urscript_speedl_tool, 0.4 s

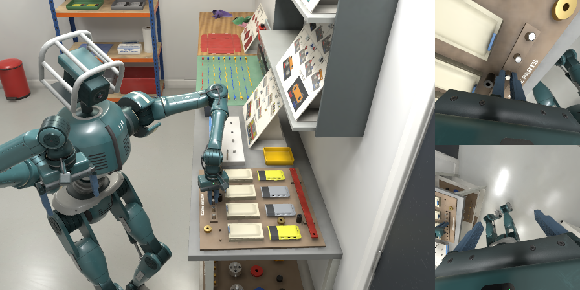R -366 692 760, 1 100 0, -80 1 -60, 110. L -7 1054 1166, 0 100 0, -96 0 -28, 12. Base. Camera 1094, 1 56 83, 100 -1 0

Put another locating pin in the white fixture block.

speedl(in_tool([0.000, 0.000, 0.000, 0.00, 0.00, 0.00]), a=5) # right
rq_move(0) # right
speedl(in_tool([0.000, -0.001, -0.017, 0.00, 0.00, 0.00]), a=5) # left
rq_move(255) # left
set_base([0.000, 0.000, 0.000])
